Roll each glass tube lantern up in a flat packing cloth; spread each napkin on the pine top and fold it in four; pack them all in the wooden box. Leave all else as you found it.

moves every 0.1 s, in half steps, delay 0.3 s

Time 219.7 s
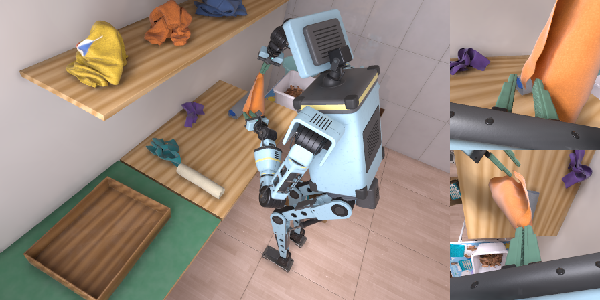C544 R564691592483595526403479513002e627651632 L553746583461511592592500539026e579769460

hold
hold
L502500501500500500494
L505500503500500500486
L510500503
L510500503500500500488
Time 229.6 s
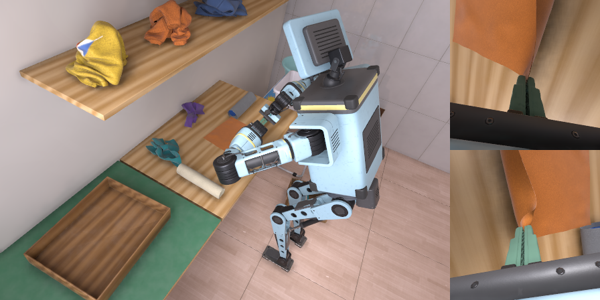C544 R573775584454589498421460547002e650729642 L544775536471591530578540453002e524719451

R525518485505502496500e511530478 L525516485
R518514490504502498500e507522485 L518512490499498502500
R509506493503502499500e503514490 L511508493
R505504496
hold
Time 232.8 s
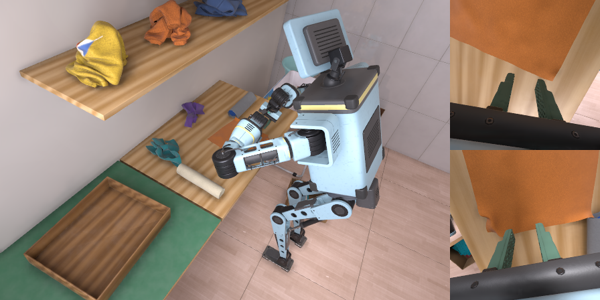C544 R574768583476597508417476550034e640740630 L546768535480597515583525450034e522717458

R430496542497500486500 L430498542493500489500
R430504542496500488500 L429506541493500489500e496488542
R430512542495500490500 L430510542493500491500e499490548
R434514540495500492500 L437514539493500491500e502496548
R443514533495500492500 L444514534495500492500
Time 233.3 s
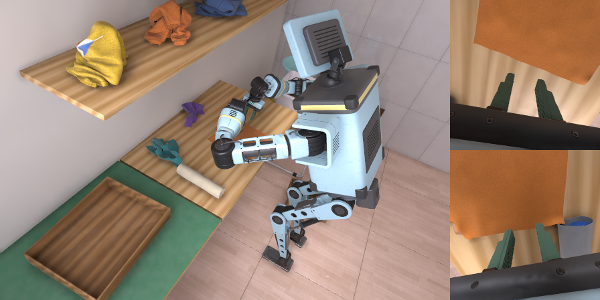C544 R556765595490599506415489551034e626731628 L527765547491599506585511449034e520712467

R454512526497500493500 L456512527497500493500
R468506518498500496500 L470506519498500496500
R482504510 L484504511
L492502505500500500500
hold
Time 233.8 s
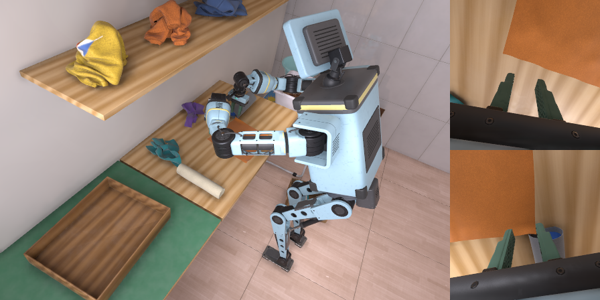C544 R540768605500600500414500551034e614724622 L511768557499600500586501449034e520711480

hold
hold
R502506501500502500500 L502504504
R503512502500504500500 L501510510500502500500
R505520503501506498500 L503520518498506499500
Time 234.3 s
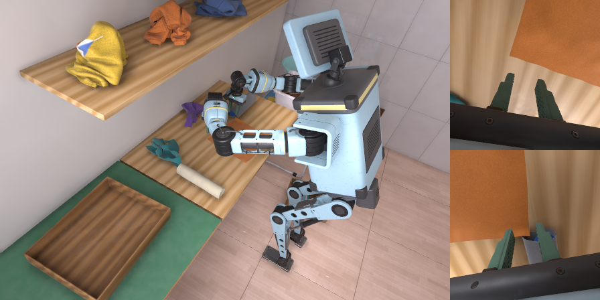C544 R537768606500600500414500551034e613723621 L508768558500600500586500448034e521711482

R510526503499506497500 L504528524499508497500
R511534504498508499500 L506536529499510497500
R513538505498510499500 L504538533498510499500
R511538504498510499500 L503536530500510500500
R510536503498508499500 L503534523500508500500
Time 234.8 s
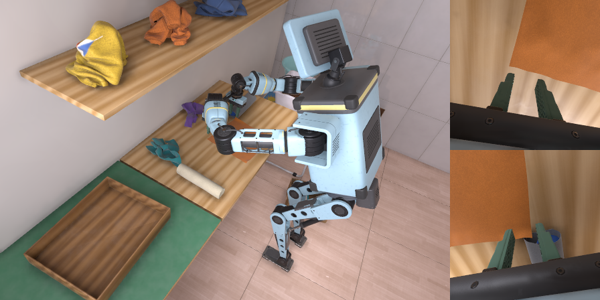C544 R539773607501600500417501555034e614725621 L509773562501600499583498445034e522713486

R506528501 L502528513
R503522502501502498500 L500520507500502500500
R502514501 L501512503
R500510500 L502508501
L500504500
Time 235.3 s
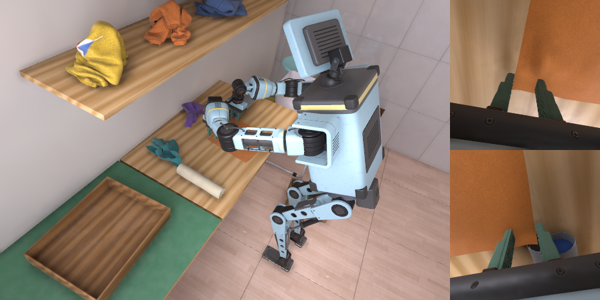C544 R541782608502600498420502561034e617729620 L510782569502600498579497439034e526717494

hold
hold
R500506500 L500508500
R500514500 L500514500
hold
L500506500500500500497
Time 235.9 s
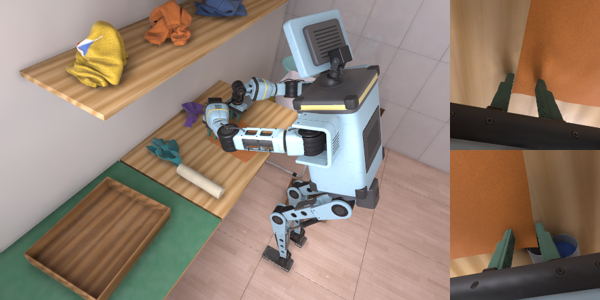C544 R541784608502600499421503561034e617730620 L510784569502600498579498439034e526718495

hold
hold
hold
hold
R501500498500500500493 L505506496498500499496
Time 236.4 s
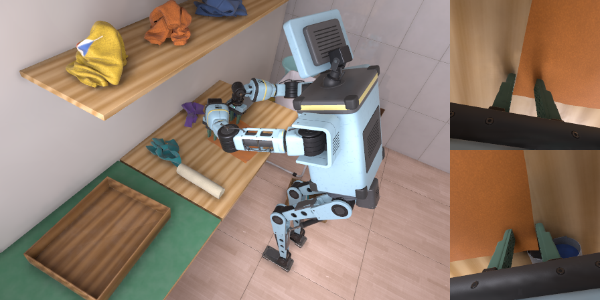C544 R541786608502600499421503561034e617731619 L510785569501600499579498439030e527718495

R505500496500500500487 L506506494498500499490
R506500494 L509506493
R505502496500500500492 L506506494500500500493
R505502496 L506504494
R507500497500500500496 L506506494500500500495
R505500496 L506506494
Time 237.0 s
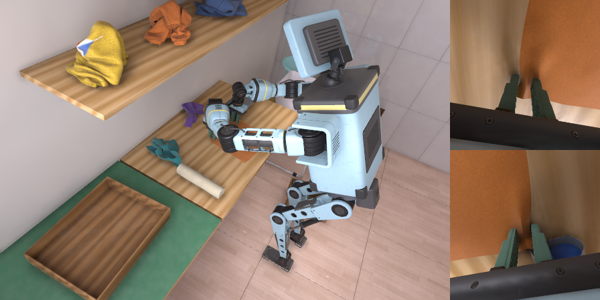C544 R542786607502600499421502561021e617731620 L511785568502600498579498439021e526719495

R505500496500500500495 L506506494498500499495
R505500496 L506506494
R504500498 L503506495
L503506495500500500500
hold
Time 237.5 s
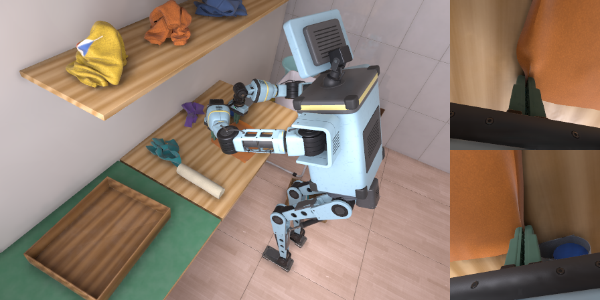C544 R544786606502600499421502561002e619732620 L512785567502600498579497439002e526719493

R500500500
hold
hold
R501494498 L502498497499500502500
R504488498501500503500 L503490495501500503500e493490491
R505476496503500507500 L505476496504500505500e490484482
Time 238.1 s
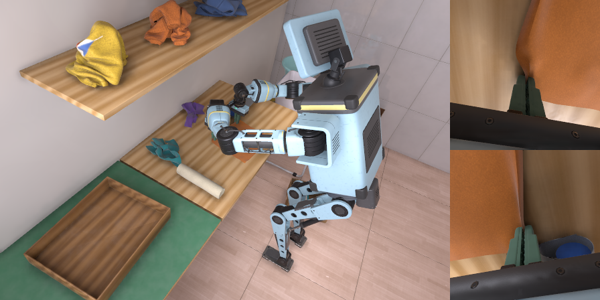C544 R544786606502600499421502561002e619732621 L513785567502600499579498439002e526719492

R509466493505500508500 L508464495506500506500e487484476
R513460489507500509500 L515458490507500509500e486484468
R519458488508500507500 L519456484507500509500
R525456482507500509500 L524454479507500509500
R530462478505500508500 L531462476505500508500
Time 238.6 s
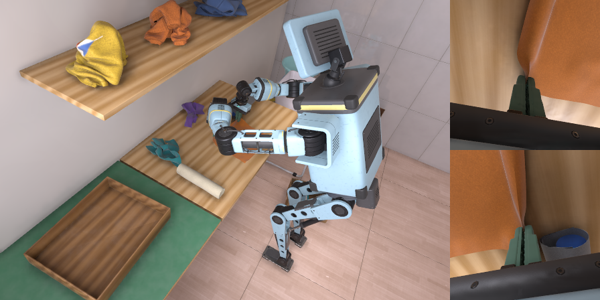C544 R546780604498600502421497561002e621732623 L514779565498600502579503439002e524717489

R533468476504500505500 L533468476504500505500
R534472474504500505500 L537472473504500505500
R536478471504500505500 L538476472503500507500
R539482470506500506500 L540482468505500508500
R541488471506500506500 L543488467506500506500
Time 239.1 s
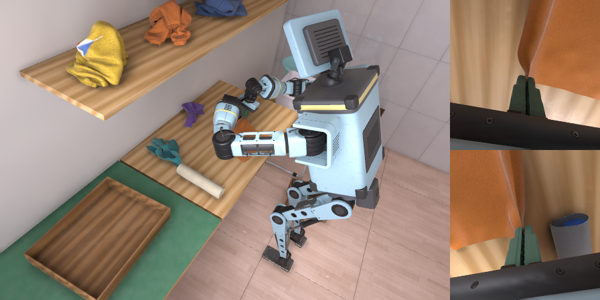C544 R553769599490599507421488560002e626732627 L522769559491599507579512440002e521713479

R542492469504500505500 L543492467504500505500
R542498469504500505500 L543496467504500505500
R541502471504500505500 L543502467504500505500e500500477
R539508470504500505500 L543508467503500507500
R540512468504500505500 L542510469503500507500
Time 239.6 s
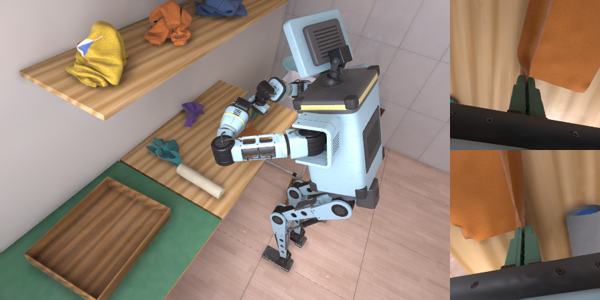C544 R565766590484598512422480560002e632736629 L535765550484598512578520440002e520713469

R539518470505500508500e523536481 L542516469504500505500
R534520474505500508500e527544474 L538520472504500505500
R522512483e516528481 L525514482
hold
L500502500500500500500
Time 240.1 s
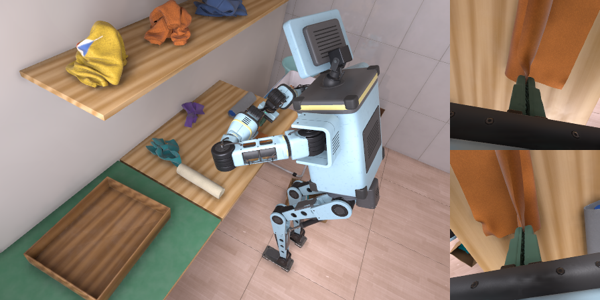C544 R575769582479596516424474559002e636741627 L545768542480597516577526441002e521715465

R499502502 L497500501
hold
R500500500
R500500500 L500502500
R502504497 L503506499502500501500
R506510494502500501500 L506510494501500503500
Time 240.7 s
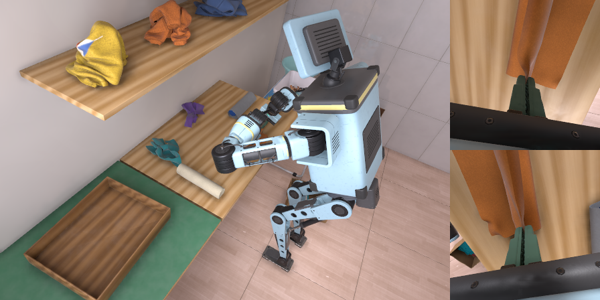C544 R577770581478596517424472559002e638745624 L547769540479596517576527442002e521717463

R511518490504500505500e513518489 L511516490502500504500
R514526488504500505500e521526485 L515524486504500505500
R516530484504500505500e524526484 L516530484505500508500
R516532484505500508500e525524485 L516532484505500508500
R515532486505500508500e524522487 L515532486504502505500
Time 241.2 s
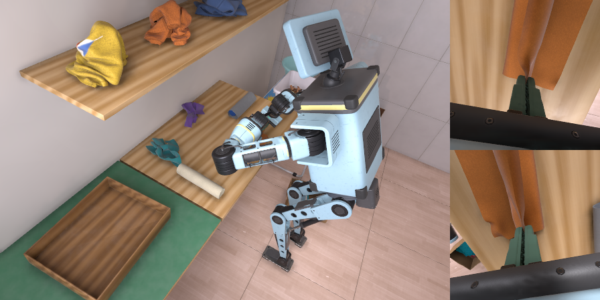C544 R578773579476595518424470558002e639746623 L548772539477596518576530442002e522718462

R511530490e521518489 L512530488504500505500
R509524493502500504500e517512491 L509526493502500504500
R508520495e515508495 L508520495501500503500
R505514496e510506495 L504514498502500501500
R501510498502500501500 L501510498502500501500
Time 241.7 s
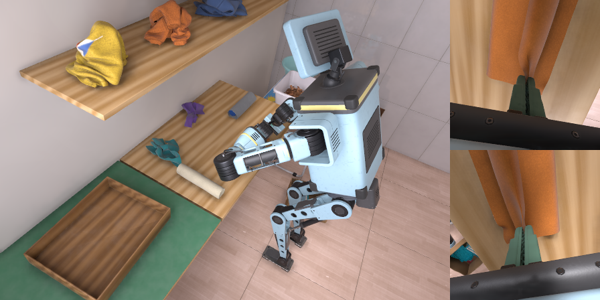C544 R582781576472593522426464557002e645753619 L552780535471593522574536443002e524724459

R500506500 L501506498
hold
hold
hold
R500498500498500499510 L500500500500500500510
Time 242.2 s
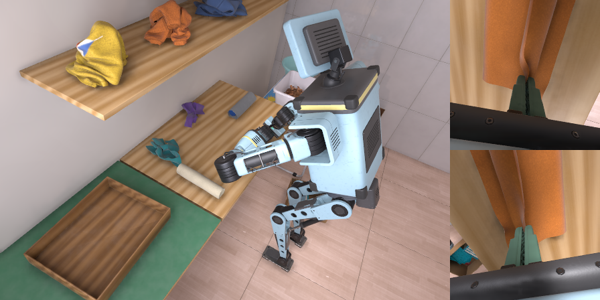C544 R583784575470593523426462556002e648754618 L553783535471593523574537444002e525725459

R501498498498500499508 L501498498500500500508
R503496499497500498500 L504496498
R504496498497500498510 L504496498498500499510
R505494496495500497500 L504494498
R505494496493498496518 L505492496498500496518
R504488498491496495500 L505488496498500496500
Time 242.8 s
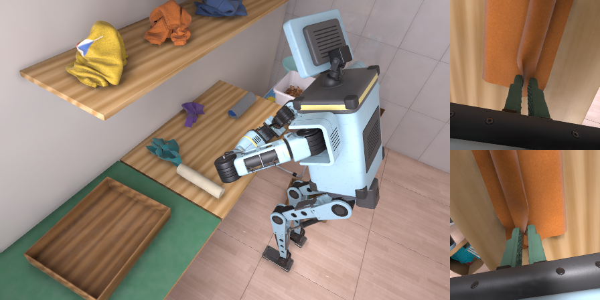C544 R583783575471593521426464557010e648754618 L553782534471593522574537443010e525725459

R505482499489496496504 L504482498496500495504
R503470502484492495500 L503472499495500492500
R501466503481490493500 L503466499495500492500
R499476502486494496500 L501476498496500495500
hold
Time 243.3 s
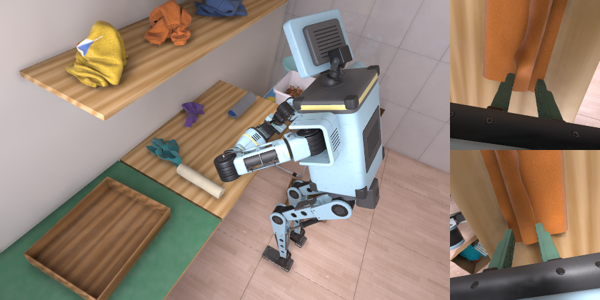C544 R584780574475596512423472558033e649754619 L555779533474595520575532442033e525724459

hold
hold
R499482506492494498500 L499484502498494496500
R499466513483490497500 L496468502496488491500
R499466521483492497500 L493472503496480491500
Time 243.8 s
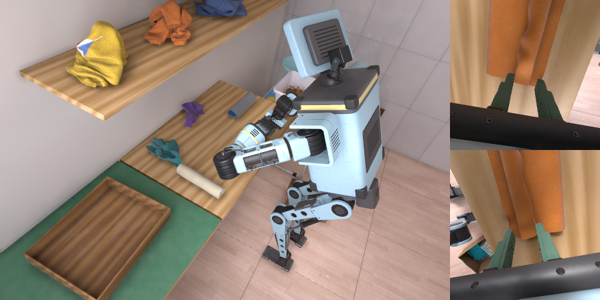C544 R584776575476597504420479557033e649753621 L555775533477596518576529442033e524722460

R498476522488494497500 L493484500498474492500
R499484525493496500500 L493494503500468493500
R498488527495498501500 L492498502500464493500e500502507
R500490528495500501500 L492502502501462494500
R499490529495500501500 L491502504501462494500
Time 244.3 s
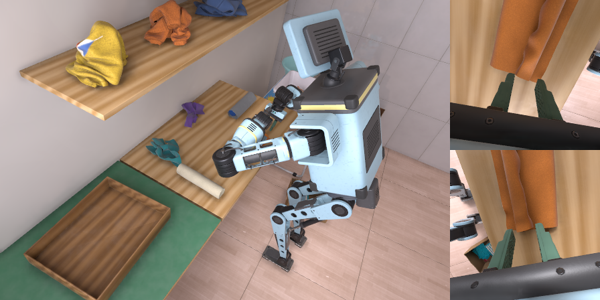C544 R584769579479597491417487554033e651750625 L554769533481598512586522455033e523720461

R500490528495498501500 L492502502501464494500
R500488528496498502500 L492500502500464496500
R500490528496498502500 L492502502500462496500
R500490528495498501500 L492502502501462494500
R499490529495500501500 L492502502501464494500
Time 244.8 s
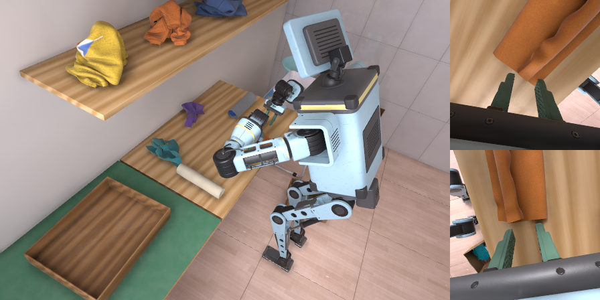C544 R584766587477596486416488553033e655747630 L551769534484599507598516487033e523722462

R499490529496500502500 L492500502501464494500
R498490527496498502500 L492500505500464493500e500502504
R498490527495498501500e513484517 L492502505500464493500
R500488528495498501500 L492502505500462496500
R499488529 L492502502500462496500
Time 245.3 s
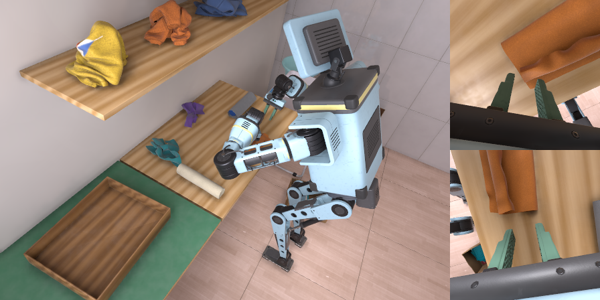C544 R584763594476595482416489553033e660744634 L549770535489599503597510522033e525724463

R500490528495498501500 L492500502501464494500
R500490528 L492500502501464494500
R500490528495500501500 L493502503501462494500
R498488527495498501500 L493502503500464496500
R499490525 L492502505500468496500
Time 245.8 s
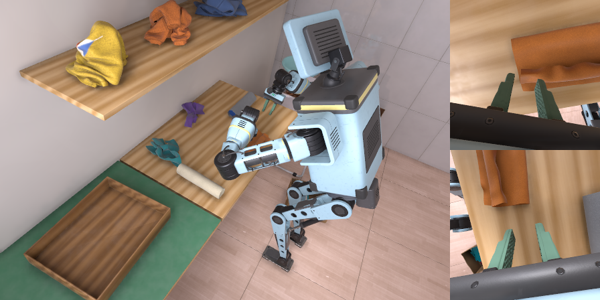C544 R584760602475594476415490552033e664740637 L547770536494600500584505554033e525726463

R499492521497500501500 L495502504500472496500
R501496514497500501500 L496500502500480496500
R500498512 L497500501501488498500
hold
L500500500500498500500
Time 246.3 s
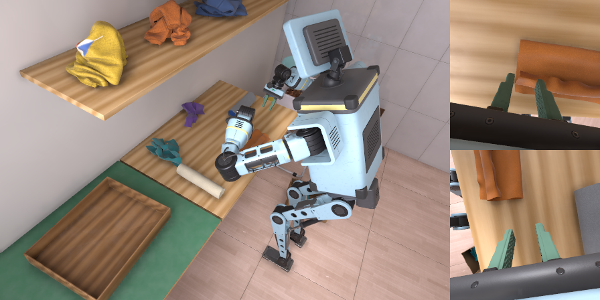C544 R583757608474593473415491551033e666738639 L545770537500600499564501577033e526728463

hold
hold
R500502496 L500500500500506500500
R500504493501500498503 L502500501500510500503
R498508487504502498500 L502502501500518500500
R499510483505502496500 L504504500500524500500
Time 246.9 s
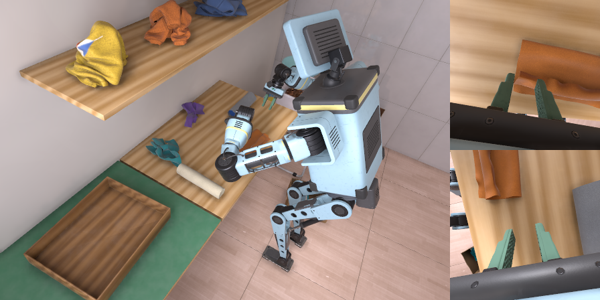C544 R583757609474593473415491551033e667738640 L545770537500600500561500580033e527729463

R500514477505502496500 L505504499500530500500
R499516474506502494500 L505504499500536500500
R499516474507502492500 L505504499500538500500e494488499
R498516473507504492500 L505506499500538500500
R499518471506504494500 L504506500500538500500
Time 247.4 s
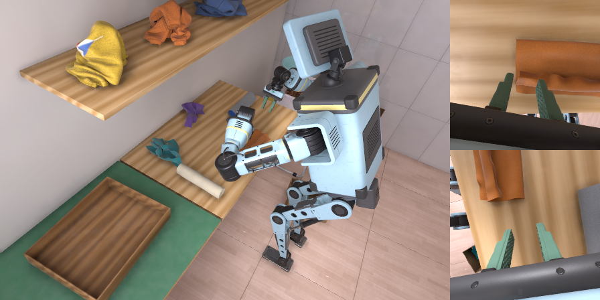C544 R583760605476594476415492552036e664739638 L546771537500600500574500567036e526728463

R499516474506502494503 L505506499500536500503
R499516474508502495500 L507504500500536500500
R498516473509502493500 L504504500500536500500
R499518471507504492500 L504504500500538500500
R499516474506504494500 L504504500500538500500
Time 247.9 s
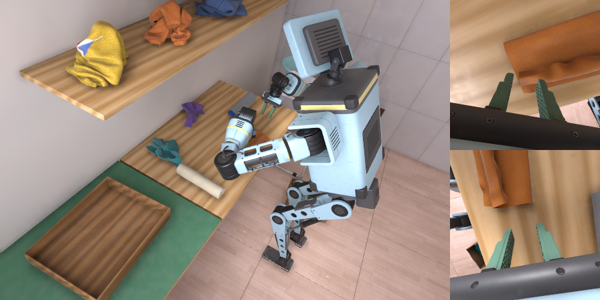C544 R583764598482597482416494554039e658742635 L547772537499600500593501537038e525726463

R499516474506502494500 L507504500500536500500
R500516472507502492503 L507506500500536500500
R499516474507504492500 L505506499500538500503
R499516474506502494500 L505504499500538500500
R498516473506502494500 L507504500500536500500
